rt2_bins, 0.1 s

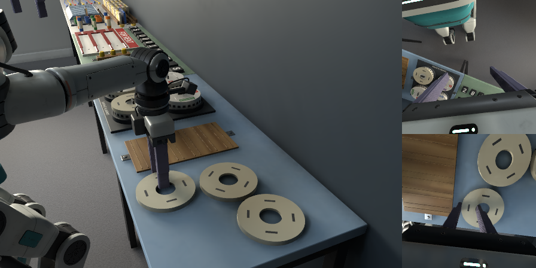R 198 -527 8, 0 0 -100, -53 -85 0, 45. L 328 89 285, 0 0 -100, 0 100 0, 128. Base. Camera -248 -979 483, 69 52 -51, 59 -81 -2

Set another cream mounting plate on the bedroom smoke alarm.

0 128 128 129 128 128 129 175 128 128 128 128 128 128 0 128 128 128
